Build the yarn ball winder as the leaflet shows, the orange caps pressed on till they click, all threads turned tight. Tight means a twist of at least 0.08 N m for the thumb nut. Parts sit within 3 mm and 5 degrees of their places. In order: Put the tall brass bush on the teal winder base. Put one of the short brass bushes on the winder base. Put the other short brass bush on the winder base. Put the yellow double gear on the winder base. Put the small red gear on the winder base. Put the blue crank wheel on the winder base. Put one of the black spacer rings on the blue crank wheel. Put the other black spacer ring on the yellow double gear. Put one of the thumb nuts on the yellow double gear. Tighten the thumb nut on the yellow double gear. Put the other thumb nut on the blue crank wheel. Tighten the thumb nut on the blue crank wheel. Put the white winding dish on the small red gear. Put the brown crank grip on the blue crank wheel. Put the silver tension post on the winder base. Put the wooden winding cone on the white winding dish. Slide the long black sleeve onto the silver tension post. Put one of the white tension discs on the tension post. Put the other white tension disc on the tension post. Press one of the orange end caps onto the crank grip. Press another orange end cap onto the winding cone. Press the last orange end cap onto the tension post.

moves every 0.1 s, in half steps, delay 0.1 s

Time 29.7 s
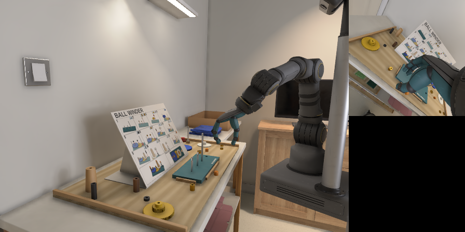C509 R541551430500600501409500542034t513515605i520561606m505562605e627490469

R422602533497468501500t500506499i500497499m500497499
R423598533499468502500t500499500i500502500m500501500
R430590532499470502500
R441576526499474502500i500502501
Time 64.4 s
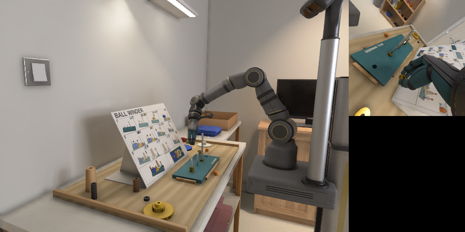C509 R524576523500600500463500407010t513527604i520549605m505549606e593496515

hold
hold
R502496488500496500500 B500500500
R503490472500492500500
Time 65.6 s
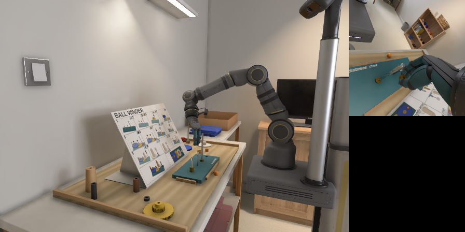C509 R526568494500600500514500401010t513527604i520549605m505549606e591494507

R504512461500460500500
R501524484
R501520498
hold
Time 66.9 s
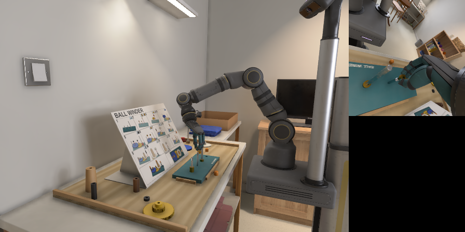C509 R526570485500600500543500410010t513527604i520549605m505549606e586497506

R502508501
R502510501t498510497m500493496
R500512500
R499510502
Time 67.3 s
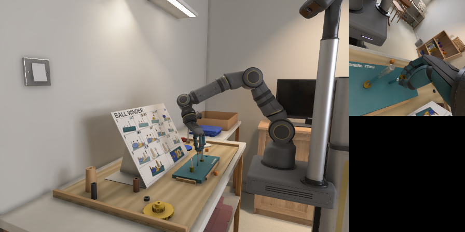C509 R527572485500600500543500410010t512526604i520549605m506549605e586497507

R499506502
R500504500
Rt501511497i500496499
R501502498
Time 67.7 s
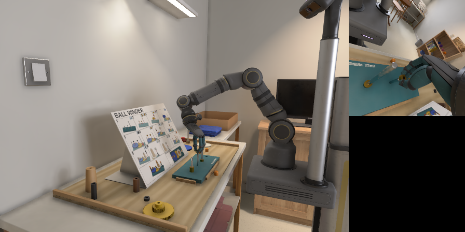C509 R527573485500600500543500410010t511526604i520549605m506549605e585498507

R500504500
hold
R499506502
R501506503
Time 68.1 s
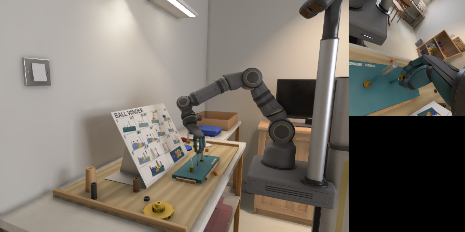C509 R527574485500600500543500410010t511526604i520548605m506549605e585498507

hold
hold
Rt502511497
hold
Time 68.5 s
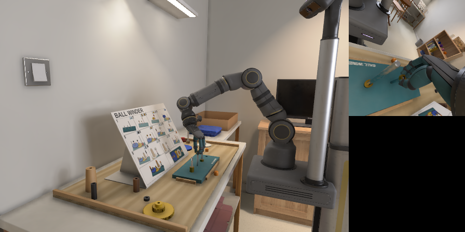C509 R527575485500600500543500410010t511526604i520548605m506549605e585498507

hold
R501508503494500504500
R501518503491500509500
R501532503492500510500
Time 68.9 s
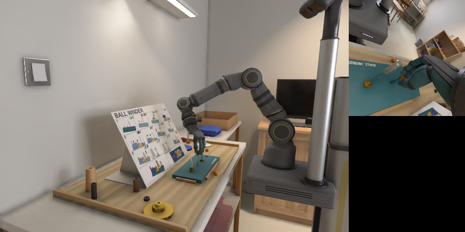C509 R527576485498600498543499410010t513526604i520549605m506549605e585498507

R501542503
R501550503
R501550503
R500540500
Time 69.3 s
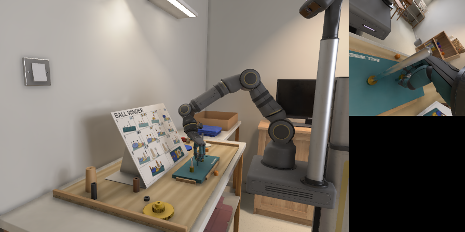C509 R527584485495600496543499410010t513526604i520549605m506549605e584499509

R500526500
R502512501
R501504503
hold
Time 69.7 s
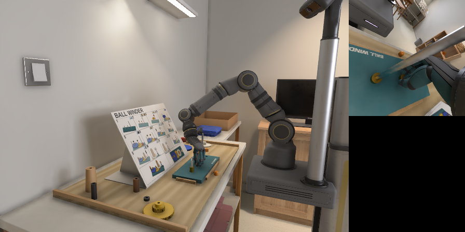C509 R527588485495600496543499410010t512526604i520549605m506549605e582501510

R499502502498500499500
hold
hold
Rt501508498i499497499m499495498
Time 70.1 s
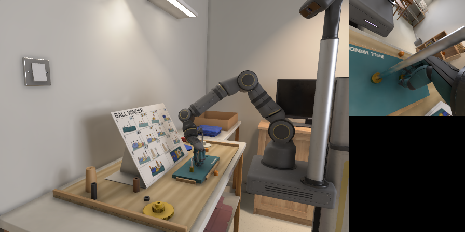C509 R527588485495600496543498410010t512526604i520549605m506549605e582501510

Rt500503499i500499499m500498499
Rt500499500i500501500m500501500
Rt500498500i500501500m500501500
Rt500498500i500502500m500502500
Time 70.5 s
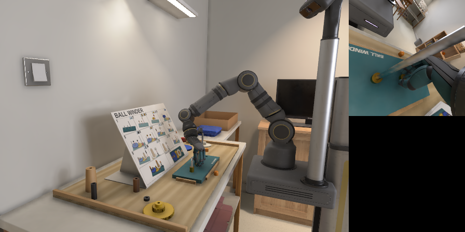C509 R527588485495600496543498410011t512526604i521550605m506550605e582501510

Rt500497500i500503500m500502500
Rt500493500i500507500m500507499
Rt500490500i500509500m500510499
Rt501489501m500508500
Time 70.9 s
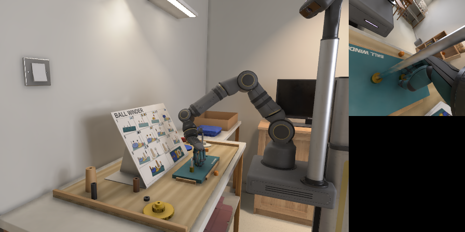C509 R527588485495600496543498410018t512523604i521554605m506555605e582501510

Rt501490501i499506501
R499502502t501492501
Ri499501500
R499500502
R499490502t501500500
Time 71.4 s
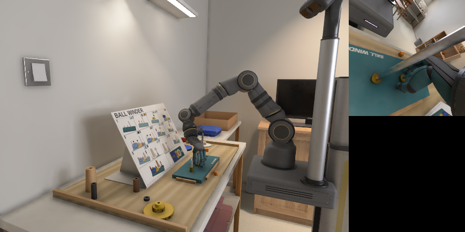C509 R527588485495600496543498410033t512515604i520561605m506561605e582501510

R499474502t500505500i500498500m499498500
R499450502t500511499i500496500m499496499
R502430501t500513498i500495500m500495499
R500418500t500499500i500501500m500501500
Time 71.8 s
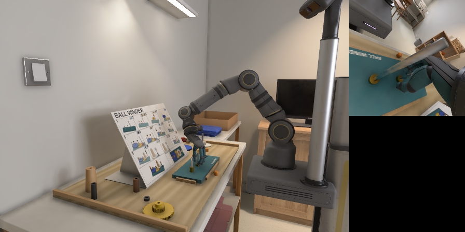C509 R527584485495600496543498410028t513518604i520559605m505559605e583499509

R496420492500502500500t500496501
R484444454500512500500
R470470414501524498500
R460490381501532498500t500499500
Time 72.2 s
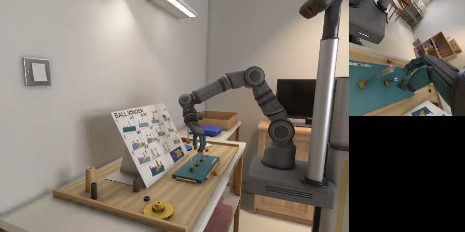C509 R526570483494600496541499409027t513519605i520560605m505559605e588496507

R452498372501536498500
R449502369501538498500
R446508370499540497500
R441512373498546499500
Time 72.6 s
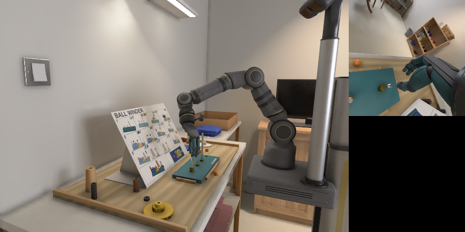C509 R518569460496600498520499402029t513519605i520560605m505560605e584498501

R439518374498552499500
R436522375498554499500
R436526377499554497500
R433526378499554497500e467548417
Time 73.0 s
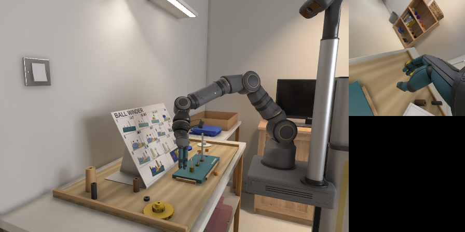C509 R507572436498600500489499401029t513519605i520560605m505560605e577503492

R434526381498554499500
R440524389500550500500
R446522404500544500500
R460518430499532502500
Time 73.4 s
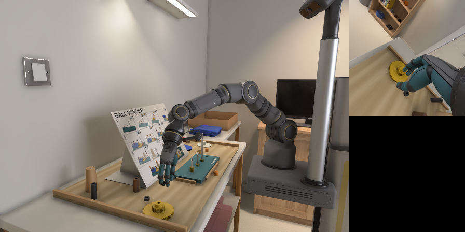C509 R495577414500600500457500410029t513519605i520560605m505560605e571513476

R475514456499520502500
R488508479499510502500
hold
hold
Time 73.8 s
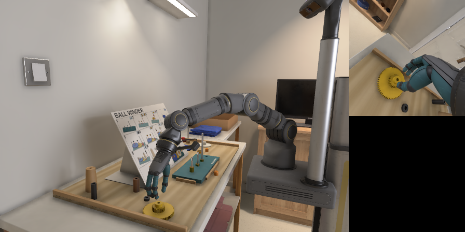C509 R490580403501600500444501417029t513519605i520560605m505560605e568523467

hold
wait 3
R501498504
hold
hold
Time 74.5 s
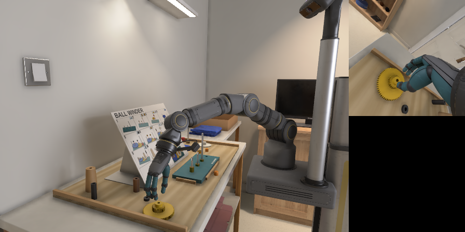C509 R490580403500600500443500418029t513519605i520560605m505560605e569523467

hold
Rt500497500i500503500m500503500
hold
hold
hold
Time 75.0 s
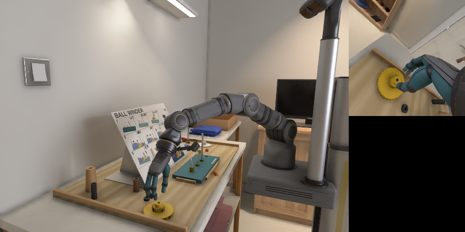C509 R490580403500600500443500418034t513516605i520563605m505562605e569522467

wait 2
R499510502
R499522502
R499532502
R499532502
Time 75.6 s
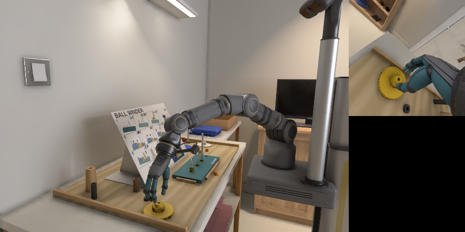C509 R490583403500600500443500418034t513516605i520563605m505563605e568523467

R499528502
R501522503
R501512503
hold
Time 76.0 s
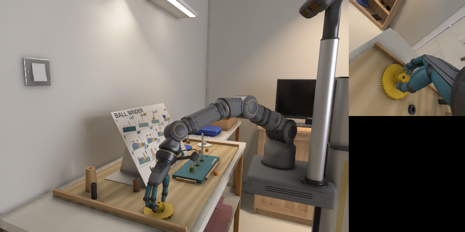C509 R490588403500600500443500418034t513516605i520563605m505563605e567525467

hold
R499498502
hold
Rt500504500i500498500m500498500
Rt500506500i500496500m500496500
Rt500506500i500496500m500496500
Rt500505500i500496500m500496500
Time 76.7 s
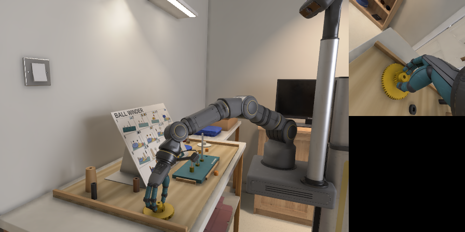C509 R490588403500600500443500418030t513518605i520561605m505561605e567525467

Rt500499500i500496500m500496500
Rt500499500i500496500m500501500
Rt500505499i500499500m500498500
Rt501511498i500498499m500497499
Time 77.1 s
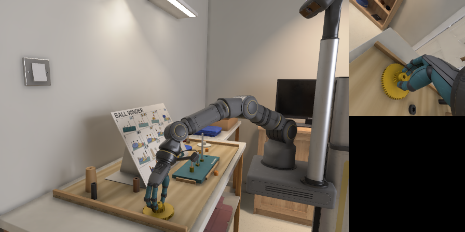C509 R490588403500600500443500418025t513520605i520557605m505558605e567525467

Rt501512498i500497499m500496499
hold
Rt501509498i500497500m500495499
Rt501510497m500494498
Rt501511497i499496499
Rt501512496m500493497
Rt501513496i499495498
Rt501514495m500492497
hold
Rt501516495i499493499m500491497
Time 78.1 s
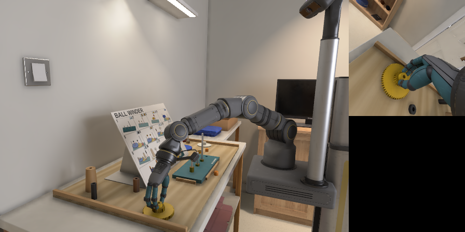C509 R490588403500600500443500418020t513524604i520556605m505558605e567525467

Rt502517494i499493498
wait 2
R502488501
R503474505
R512458527500494500500
R523450556500488500500
R536448588499478502500
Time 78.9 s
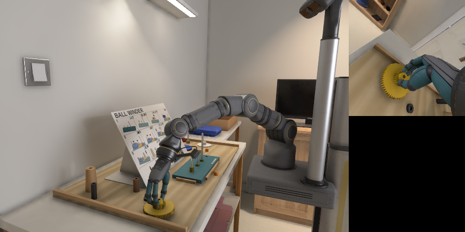C509 R490585405500600500444500417020t513525604i520556605m505558606e568522468

R546452608500474500500
R553456619500470500500
R554456621501470498500
R554456623501470498500e545448566
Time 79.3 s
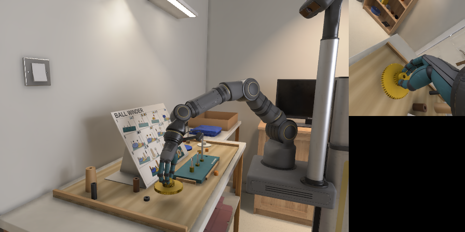C509 R498576423499600500457500410020t513525604i520556605m505558606e574507483

R554458623501470498500e549456554
R554458623501468498500
R554458623501468498500
R554460623501468498500
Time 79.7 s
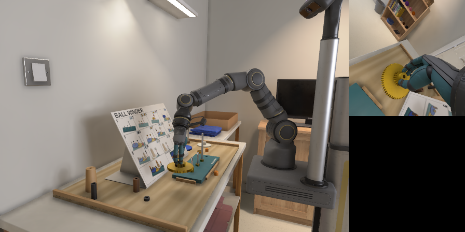C509 R508568445499600500475500403020t513525604i520556605m505558606e583498494

R556466624501468498500
R559474625501470498500
R561482622501472498500
R558494610501474498500
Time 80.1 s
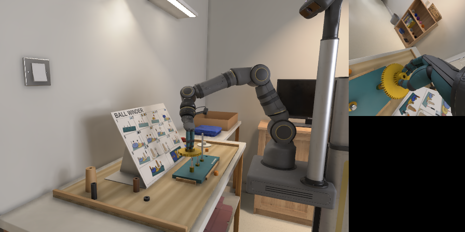C509 R518562468499600500495500400020t513525604i520556605m505558606e591494501

R550508590501478498500
R531520559501486498500
R514526528
R502520507
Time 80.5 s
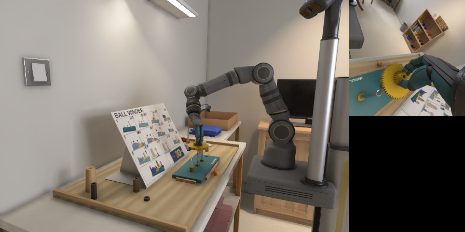C509 R527563485499600500508500400020t513525604i520556605m505558606e596492503

hold
hold
hold
hold
hold
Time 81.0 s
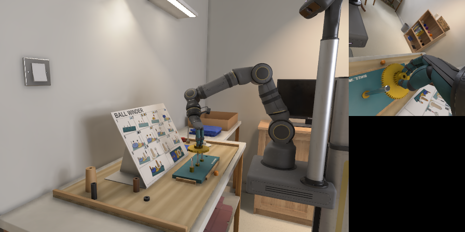C509 R527566485500600500509500400020t513525604i520556605m505558606e595493504

hold
R499500504
R497504503
R497506503
R499508502
R499510502
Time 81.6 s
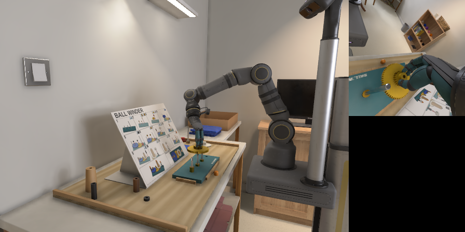C509 R526566486500600500509500400020t513525604i520556605m505558606e594493504

R500510500
R500506500
R500504500
R500502500
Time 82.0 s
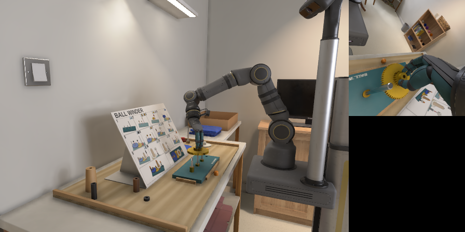C509 R527568486500600500509500400020t513525604i520556605m505558606e594493504

R500502500
R500502500
R500504500
R499506502
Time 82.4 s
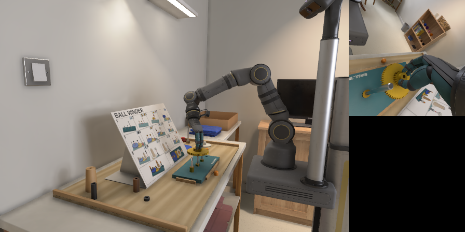C509 R526569485500600500509500400020t513525604i520556605m505558606e593493504

R501506503
hold
hold
hold
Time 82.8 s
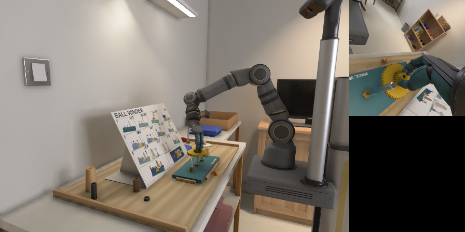C509 R527570485500600500509500400020t513525604i520556605m505558606e593493505

R499506502
R499514502
R499526502
R499534502
R502542501
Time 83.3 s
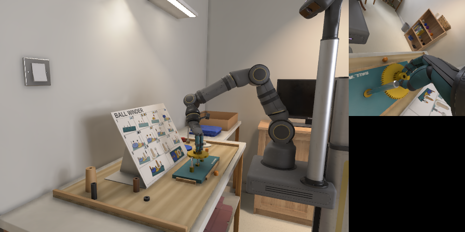C509 R526572485500600500509500400020t513525604i520556605m505558606e592494505

R502542501
R500532500
R499522502
hold
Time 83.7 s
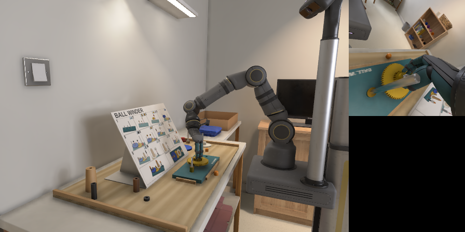C509 R527580485500600500509500400020t513525604i520556605m505558606e589495506

hold
hold
hold
Rt501511497i499496499m500494497
Rt500499500i499502500m500500499
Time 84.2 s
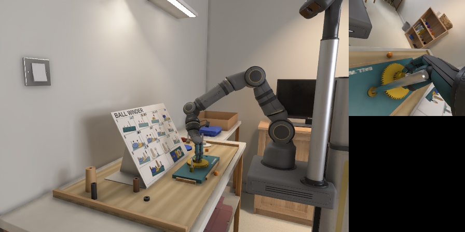C509 R526581485500600500509500400020t513525604i520556605m505559606e589496506

Rt500492501i500506501m500504500
Rt500490501i500507501m500505500
Rt500490500
Rt500495500i500502500m500502500
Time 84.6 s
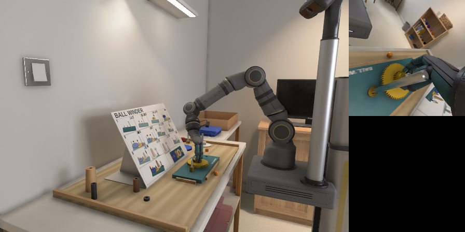C509 R526581486500600500509500400029t513519605i520561606m505561605e589496506

Rt500499500
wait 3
R500488500
R500474500
R499452502
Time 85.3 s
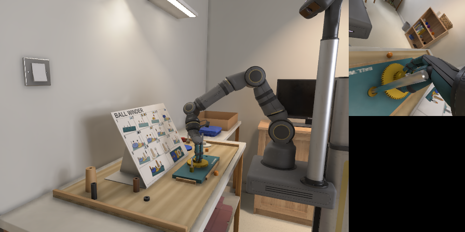C509 R526581485500600500509500400035t513515605i520563606m505563605e589496506

R501434504
R498422518500506500500
R498422537499516497500
R494442576496536492500
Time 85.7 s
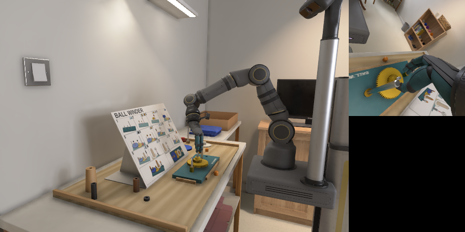C509 R526570486500600500508500400035t513515605i520563606m505563605e593493505

R493468609495554490500
R490484632494566487500
R490488638494570487500
R490490638495568490500
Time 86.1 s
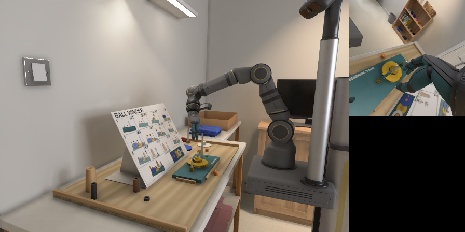C509 R525562504505600497478498402035t513515605i520563606m505563605e596493508

R492490638495568490500
R492490638495568490500
R492488638496568488500
R492490637495568490500
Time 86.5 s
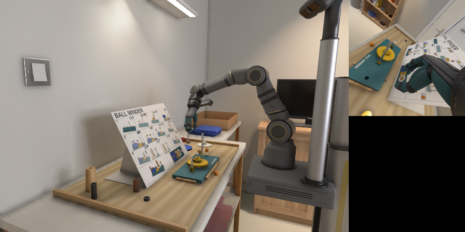C509 R523560529509599490438497421035t513515605i520563606m505563605e595495514

R492490637492568493500
R492490637491568497500
R492490638488568498500
R492490637487568500500
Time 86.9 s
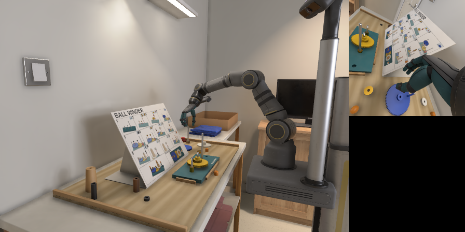C509 R522558554508598481410499455035t513515605i520563606m505563605e593499522

R492490637487568500500
R495492635489572501500
R494498631489574501500
R494510620487574500500
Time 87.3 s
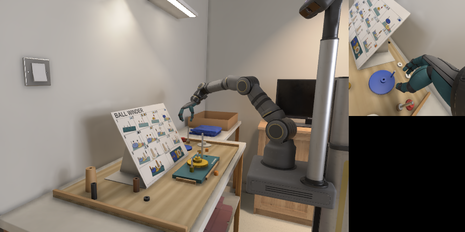C509 R520556579499596471400498498035t513515605i520563606m505563605e590506532

R494526608489568501500
R494556589494546500500
R494586568
R495604540e484554530
